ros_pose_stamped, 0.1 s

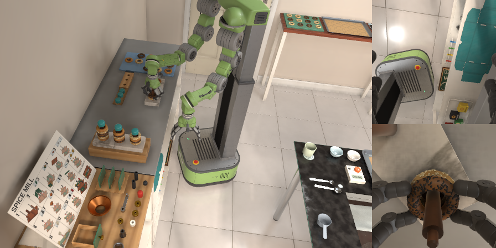R 470 64 42, 0 0 -100, -66 75 0, 40, tips 19 -29 130, 18 27 130, -18 26 131, -18 -27 130. L 350 458 70, 0 0 -100, 97 -23 0, 126, tips 18 74 147, 18 -74 147, -18 -74 147, -18 74 147. Base. Camera 702 1594 1311, -21 -69 -70, -97 23 7
right_pose: {position: {x: 0.4696, y: 0.0642, z: 0.0418}, orientation: {x: 0.350, y: -0.937, z: -0.001, w: 0.001}}
right_gripper: {position: 0.0404}
right_thumb: {thumb_x: 0.0188, thumb_y: -0.0295, thumb_z: 0.1302}
right_index: {index_x: 0.0184, index_y: 0.0269, index_z: 0.1302}
right_middle: {middle_x: -0.0184, middle_y: 0.0256, middle_z: 0.1306}
right_ring: {ring_x: -0.0184, ring_y: -0.0274, ring_z: 0.1303}
left_pose: {position: {x: 0.3499, y: 0.4577, z: 0.0701}, orientation: {x: 0.784, y: 0.621, z: -0.001, w: 0.000}}
left_gripper: {position: 0.1261}
left_thumb: {thumb_x: 0.0184, thumb_y: 0.0740, thumb_z: 0.1466}
left_index: {index_x: 0.0184, index_y: -0.0741, index_z: 0.1465}
left_middle: {middle_x: -0.0184, middle_y: -0.0741, middle_z: 0.1465}
left_ring: {ring_x: -0.0184, ring_y: 0.0741, ring_z: 0.1465}
base: {forward: 0.0000, left: 0.0000, turn_left: 0.000}

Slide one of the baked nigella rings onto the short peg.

right_pose: {position: {x: 0.4703, y: 0.0638, z: 0.0411}, orientation: {x: 0.350, y: -0.937, z: 0.000, w: 0.000}}
right_gripper: {position: 0.0258}
right_thumb: {thumb_x: 0.0188, thumb_y: -0.0263, thumb_z: 0.1292}
right_index: {index_x: 0.0184, index_y: 0.0205, index_z: 0.1281}
right_middle: {middle_x: -0.0184, middle_y: 0.0206, middle_z: 0.1286}
right_ring: {ring_x: -0.0184, ring_y: -0.0214, ring_z: 0.1283}
left_pose: {position: {x: 0.3500, y: 0.4578, z: 0.0701}, orientation: {x: 0.784, y: 0.621, z: -0.001, w: -0.001}}
base: {forward: 0.0000, left: -0.0001, turn_left: 0.000}
